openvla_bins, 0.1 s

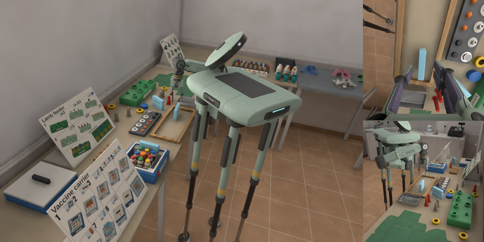R -34 -155 1724, -7 85 53, -99 -12 7, 48. Base. Camera 949, 7 -85 -53

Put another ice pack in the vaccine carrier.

129 128 132 128 131 129 102 128 128 128
